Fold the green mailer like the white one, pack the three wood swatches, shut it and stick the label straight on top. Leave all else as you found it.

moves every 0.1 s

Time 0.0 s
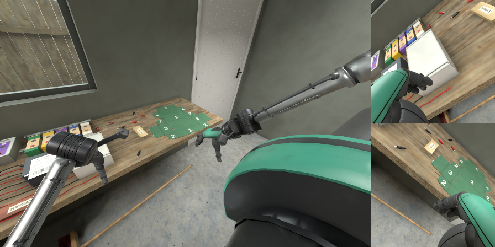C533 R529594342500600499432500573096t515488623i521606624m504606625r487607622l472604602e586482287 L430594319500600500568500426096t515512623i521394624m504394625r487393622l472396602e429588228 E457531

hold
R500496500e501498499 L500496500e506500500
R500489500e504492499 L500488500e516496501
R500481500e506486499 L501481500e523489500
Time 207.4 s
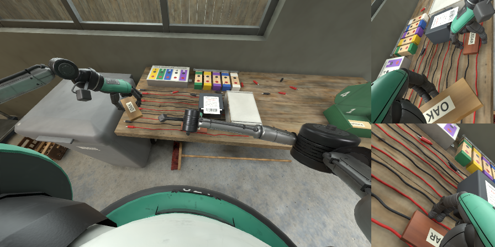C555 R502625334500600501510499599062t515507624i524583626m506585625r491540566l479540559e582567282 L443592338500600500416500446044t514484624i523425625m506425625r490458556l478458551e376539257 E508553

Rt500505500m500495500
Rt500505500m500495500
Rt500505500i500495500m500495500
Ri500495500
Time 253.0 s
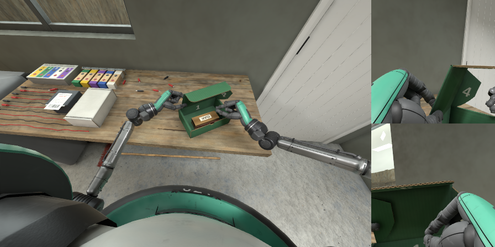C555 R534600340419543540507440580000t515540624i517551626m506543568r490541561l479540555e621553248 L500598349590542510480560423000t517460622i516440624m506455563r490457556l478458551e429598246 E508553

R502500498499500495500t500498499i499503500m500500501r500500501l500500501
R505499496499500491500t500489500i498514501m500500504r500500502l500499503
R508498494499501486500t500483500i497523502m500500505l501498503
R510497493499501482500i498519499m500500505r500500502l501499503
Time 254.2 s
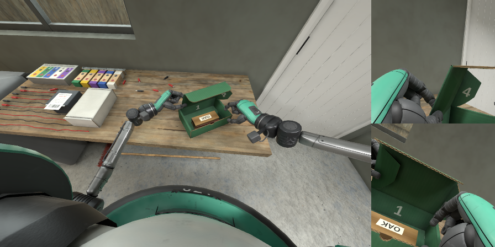C555 R544602334466585540471450582020t515523624i515572626m506543574r490540565l479539559e626538244 L500598349590543510480560423000t517461622i516440624m506455563r490457556l478458551e428598246 E508553

R502520502498501483500
R501525503498500487500e493500521
R500523504499500493500e494504516 Lt494496499
R499517503e496505510
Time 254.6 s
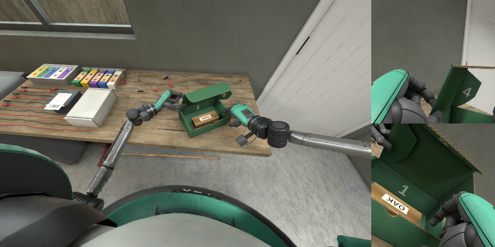C555 R545611335482591538463458583019t515523624i515572626m506543574r490540565l479539559e624538251 L500598349590543510480560423000t516461622i516441624m506455563r490457556l478458551e429598246 E508553

R499510501
Lt495496498
hold
hold
Rt500504500i500494500
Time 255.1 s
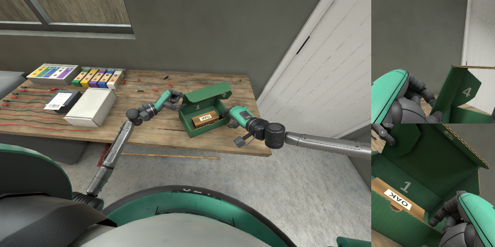C555 R545614335482591538463458583019t515523624i515572626m506543574r490540565l479539559e623539253 L500598349590543510480560423000t516461622i516441624m506455563r490457556l478458551e428598246 E508553

hold
Ri500494500 L500504499
Rt500503500i500494499
Rt500503501i500494500 L500503499
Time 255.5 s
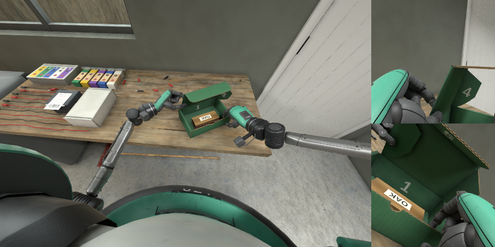C555 R545614335482591538463458583013t515527624i515566626m506543574r490540565l479539559e623539253 L500598349590543510480560423000t516461622i516441624m506455563r490457556l478458551e428598246 E508553

Rt500503500i500494500
Rt500504500i500496500 L500502499500501501500
Rt500506500
R499500498500502500500i500500499 L500502501498501501500
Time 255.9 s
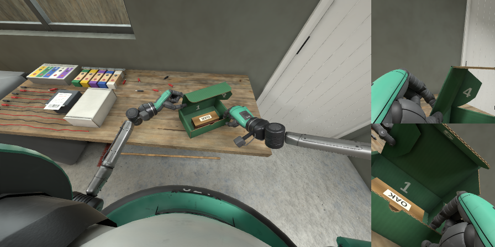C555 R545614335482591538463458583005t515532624i516560626m506543574r490540565l479539559e623539253 L500598348590543510480560423000t515462622i516442624m506455563r490457556l478458551e428598246 E508553

R497500496500504500500t500505500i500501500 L499502504496500501500
R494500494500508500500t500505500 L498501507494500502500
R491500492500511500500t500505500i500501500 L497501511492500503500
R488500490500513499500t500505500 L497501514490500503500t496492498i502513495
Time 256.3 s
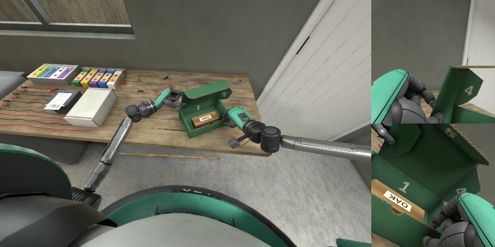C555 R543613333486590540472457586000t515538625i515562626m506543574r490540565l479539559e623540254 L499597351589545506479554419000t516464623i517443623m506455563r490457556l478458551e425597250 E508553

R488501490500513499500t500505500 L498502515489500503500t496490497i502513495
R489501492500511500500t500503499i500496499e492520505 L499502513491500502500
R490501493500509500500t501507497i502490497m500500498r500500499l500501499e493531494 L499502511492500502500
R491501493500508500500t502512494i503484495m500500497r500500497l501500497e493543481 L500501509493500502500
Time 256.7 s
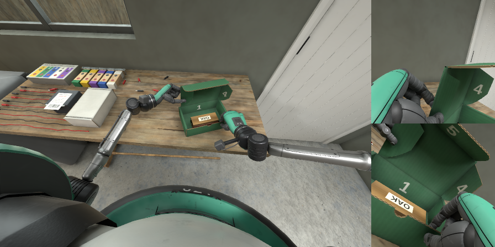C555 R539614330493590542486457589000t515543624i516559625m506543574r490540565l479539559e620548256 L499597355588547500477542412000t516463623i517444623m506455563r490457556l478458551e423595256 E508553

R492501493500510499500t502514494i503484494m500500497e489543484 L501501510492500502500
R490501493500513499500m500500497r500500497l501500497e485534497 L501500512491500502500
R487501492500514499500m500500497r500500497l500500497 L501500513489500503500
R485501492500514500500m500500497 L501500513489500503500t498489496i502512495
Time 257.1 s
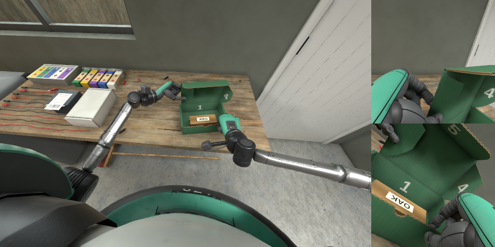C555 R535614327500591542501458591000t516544623i517557625m506544570r491540561l479539555e614562254 L499597359587549493476530408000t514463623i517445623m506455563r490457556l478458551e421593263 E508553

R486500493500513500500t501512495i502485494m500500497r499500497l500500498 L502499512490499502500
R487500493500512500500i502484494m500500497r499500497l500501498 L503499510491499502500
R490500495500509499500 L502499507494500502500
Rm500500497r500501498l500501498 L501499503497500501500
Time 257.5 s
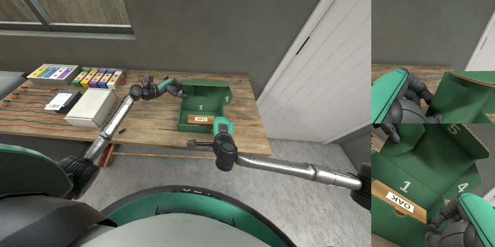C555 R530614324506591542515458589000t516544623i516557625m507544567r490540558l479540553e606570258 L500597363586550488476518405000t513463623i517446623m506455563r490457556l478458551e421590269 E508553

Lt501489497
Lt501492498i501509497
Rm500501498r500501499l500501499 Lt501490497i501510496
Rt501509497i502489496 Lt501495499i501506498
Rt500502499i500497499m500500501 Lt500498499i500502499
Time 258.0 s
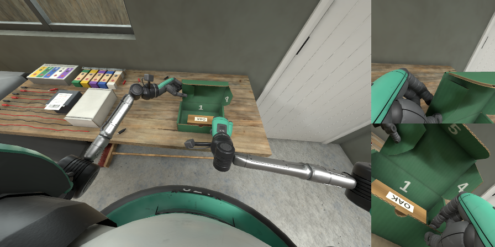C555 R530614324508591542516458589000t515544623i516557625m507545563r490542556l478541551e605571259 L500597363585550487476517404000t513463623i517446623m506455563r490457556l478458551e421590269 E508553

Rt500499500i500501500m500499501r500499501l500499501 Lt500501500i501499500
Rt500499500i500501500 Lt500501500i500499500
Rt500498500i500501500 Lt500502500i500498500
Rt500497500i500502500 Li500498500
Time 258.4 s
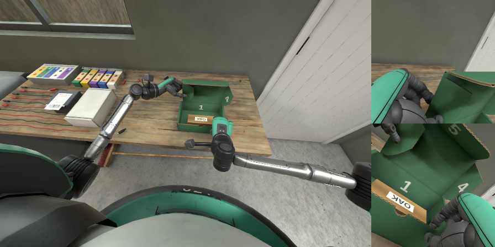C555 R530614324508591542516458589000t515542623i516560625m507544565r490541557l478540552e605571259 L500597363585550487476517404003t513466624i517442624m506455563r490457556l478458551e421590269 E508553

Rt500490500i499506499m500500502r500500502l501500501 Lt500507500i499493500m500500502r500501502l500501501
Rt500485501i499512500m500498504l500500503 Lt501509500i499489501m500502504r500503503l501501504
R500500500t500486501i499510500m500500507r500501504l501499503 Lt502511500i499488501m500501508r500502506l500501503
Ri500504501r500500504 Lt502509500i499494501m500501504r500500504l501501505
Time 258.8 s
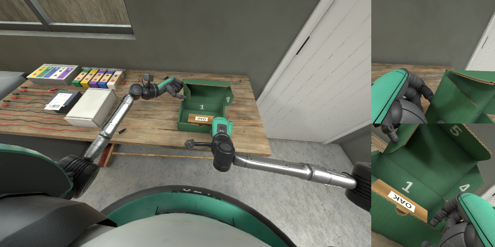C555 R530614324508591542516458589014t515528624i515571625m507543570r490541561l478540555e605571259 L500597363585550487476517404018t514476624i516431625m506456569r490460561l478460554e421590269 E508553

Rt500495500m500501505l501498503 Li499499501m500500506r500500503
Rr500500502 Lt501503501m500500505r500500502l500500503
Rr500500502l500500502 Lm500501503r500500502l500500502
Rm499500501r500500502l500500502 Lt501499501m500500502r500500502
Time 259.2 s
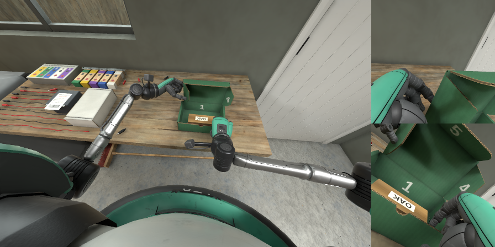C555 R530614324508591542516458589017t515525624i516569626m507543573r490541564l479538557e605571259 L500597363585550487476517404022t515481624i515431626m506457573r490459563l478460558e421590269 E508553

R500497499r500500502 Lt501498500r500500502
R500485497r500500502l500500501 Lt501497500r500500502l501500501
R502472496501498502500l500501501e507498492 Lt501497500
R510466498504494506500e522487480 Lt501496500r500501501
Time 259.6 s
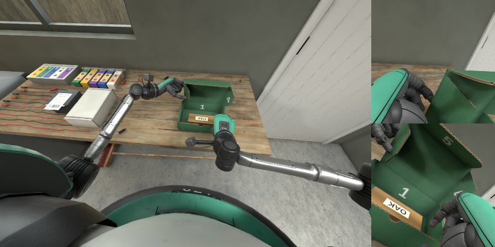C555 R530606323505590542515457589017t515525624i516569626m506543574r490541566l478539559e607570258 L500597363586550487476517404019t516478625i515431626m506457574r490459565l479460559e421590269 E508553

R520469500507491510500 Ll500501501
R526474503509488512500 L500499500t500497500
R528481504509487513500
R527485505509487513500 L500498500499500500500
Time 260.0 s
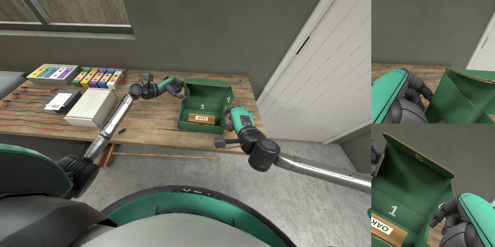C555 R539597325483584552509449586017t515525624i516569626m506543574r490541566l478539559e621556244 L500597363585550487476517404016t515475625i515431626m506457574r490460566l479461560e421590269 E508553

R527486505509487513500 L500497499497499500500
R526486506510487513500 L500496498496499501500
R527487507509487514500 L500496497495499501500
R525489508506487515500 L501495497494499501500
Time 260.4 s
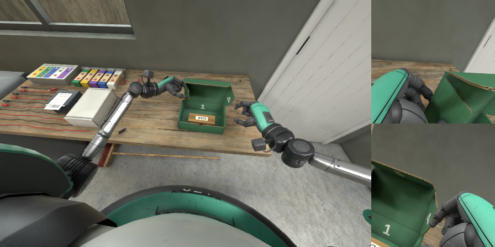C555 R550591328459572556504440580017t515525624i516569626m506543574r490541566l478539559e628542230 L500595362585550485477511403016t515475625i515431626m506457574r490460566l479461560e420589270 E508553

R524491509502487516500 L501495497494499501500t500500499
R520494509499489515500 L501495498495499501500
R517496510497491514500 L500494498496499501500
R513497510496492514500 L501493497496499501500
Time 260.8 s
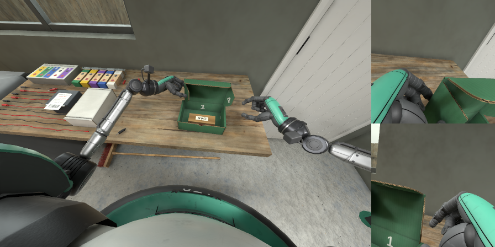C555 R557589331438563547504443582017t515525624i516569626m506543574r490541566l478539559e629537226 L500593361585550483478504402016t515475624i515430626m506457574r490460566l479461560e419588270 E508553

R513498510494492514500 L502491497496499501500
R512499511493492514500 L503490497497499500500t500500501
R512500514490493514500e499502515 L504490497498499500500
R512500516488493514500 L504492498499500500500i500501499
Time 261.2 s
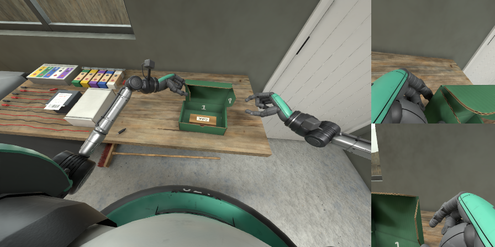C555 R561589336423555533505453588017t515525624i516569626m506543574r490541566l478539559e629538229 L502590360585550482480500402017t515476625i515430626m506457574r490460566l479461560e418588271 E508553

R511499520485494513500
R508502521482495511500
R504500524481497508500
R501500525480498506500 Lt501500500i500500501
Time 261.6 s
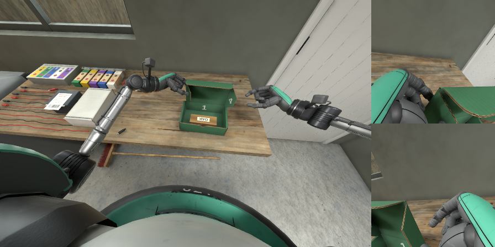C555 R564589345415550516504476597017t515525624i516569626m506543574r490541566l478539559e628538239 L502589360585550482479500402017t515476625i515431625m506457574r490460566l479461560e418588272 E508553

R497500527480499504500e493484537
R493500527481499503500
R486498522486500501500
R480500513 Lt501500499
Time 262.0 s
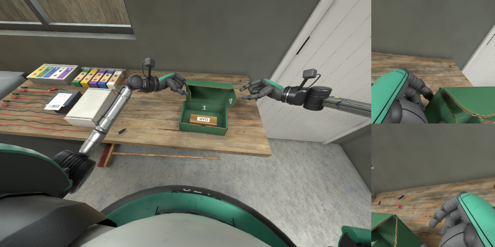C555 R560589354413550503503499600017t515525624i516569626m506543574r490541566l478539559e624532253 L502589360585550482479500402017t515476625i515430626m506457574r490460566l479461560e419588271 E508553

R484499505498501500500
R493499501
hold
R500500500500500500500
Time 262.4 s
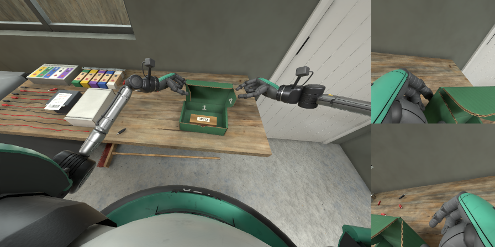C555 R557589355413550503504500600017t515525624i516569626m506543574r490541566l478539559e623531256 L502589360585550482479500402017t515476624i515430626m506457574r490460566l479461560e419588272 E508553

Li500501499
R496500498500501500500 L501499500500501500500t500500501
R489499496500503500500 L502499500500503500500
R482499496500504500500 L503499501500504500500i500501500
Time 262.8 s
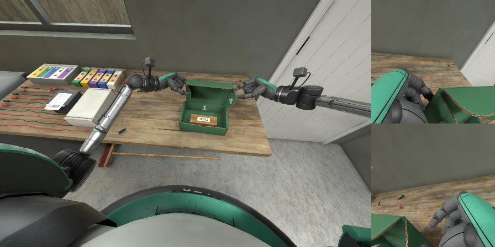C555 R554589354413550505506500600017t515525624i516569626m506543574r490541566l478539559e623531255 L503589360584550480477500403017t515476625i515431625m506457574r490460566l479461560e419587272 E508553

R479499498 L504500501t500496499i500505499m500500499r500499499l500499499
R479500499t500500501 L506500500i500504499m500500497r500500497l501500497
R479500498 L507500499i500504499
R480501496 L508500499m500500497r500500497l501500497
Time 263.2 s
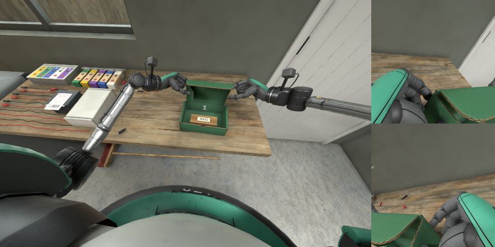C555 R547589353414550507508500600017t514525624i516569626m506543574r490541566l478539559e623532256 L504589360584550479475500403014t515474624i515434624m506457572r490460564l479461557e420587274 E508553

R481501496 L508500499i500502500m500500497
R485500498 L507499499l500499499
Rt501499500 Lt501500501i500499501m500500499r500499499
R497499500 Lm500500501r500499500
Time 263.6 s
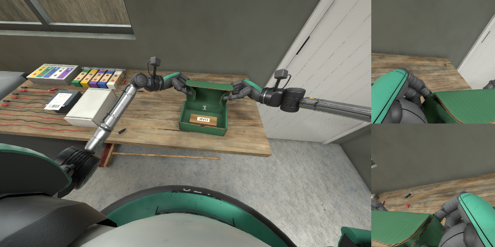C555 R541589352414550507508500600017t514524625i516569626m506543574r490541566l478539559e622533258 L507589360584550479475500403013t514473624i515435625m507456569r490459562l479460556e421587274 E508553

Rt502499500 L501500499m500500502r500500501l500500501
Rt502500500 Lt501503500i500496500m499500506r500500504l500501504
Lm499500506r500501503l500501503
Lr500500502l500500502
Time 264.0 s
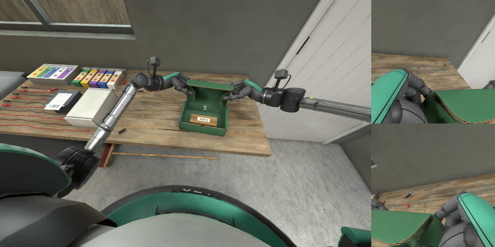C555 R541589352414550507508500600018t514523625i516569626m506543574r490541566l478539559e622533258 L507589360584550479475500403017t515476624i516431625m506457573r490460565l479461559e421587274 E508553

Rt502501500 Lt500502500m500499504r500500501l500500501
hold
Rt502501500m501500501 Lm500499503
Lt501500500
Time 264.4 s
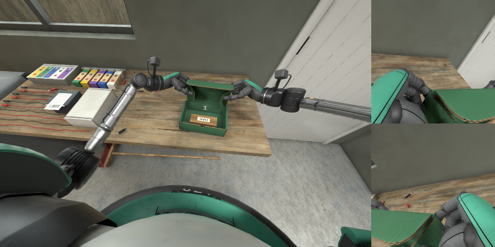C555 R542589352414550507508500600018t515524625i516569626m506543574r490541566l478539559e622533258 L507589360584550479476500403019t515477624i516430625m506456575r490460566l479461560e421587274 E508553

R499501500i499495500 L502502500t500496500i499502500m500500501
R500504500500502500500t501501500i500494500 L503504502t500495500i499504500m501500500
R500506500499504500500t501502499i500497499 L504506503500501500500t500499500m500500499
R501505500499504500500t500509498i501493497m499500499r500500499l501500499 L504506504t500501500i500505500
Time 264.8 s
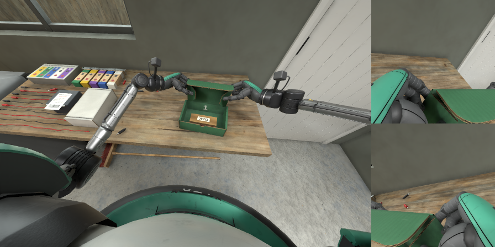C555 R542590352414550509511500599016t516524624i515567626m507543574r490541566l478539559e622534257 L507590361584550478475500403015t515475625i515434625m507457573r490460566l479461560e422587275 E508553

R501503502500502500500m499500498r500500497l501500498 L502504503i501505500m499500501
R500502501502500499500i500494499m500500497 L501501501502500500500i501505500
R499502498505500499500t500507499i501494499m500500497r500500497l500500498 L500501498505500499500t500498500i500501500m500500501
R498502492510500498500t500507499i501494499m500500497r500500497l500500498 L499502493509500498500t501490498i501506498m500500499r500500499l500500499
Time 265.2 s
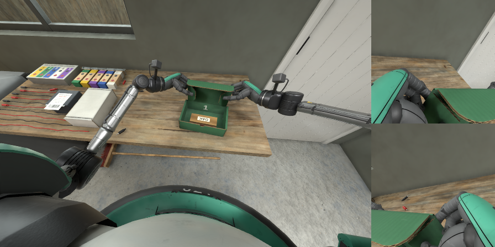C555 R541591352414550512512495599009t515529624i516564625m506543570r490541563l479539557e622536256 L508591361584550481475505403015t515477625i516437626m506457574r490460566l479461560e423588274 E508553

R498504487514500497500t500508498i501493498m500500497 L499503488513500497500t501483496i501512496m500500497r500500497l501500497
R498505485515500496500t500509498i501491498m500500497r500501497l500501498 L498504485515500497500t501482495i502515495m500500497
R497506485515500496500t500509498i501490498l500501498 L498504485515501497500t501487496i502514495m500500497r500500497l501499497
R497507486515499496500t500509497i501490497m500501498r499501498 L497506485515501497500t500498500i501505499m500500497r500500497l501499497
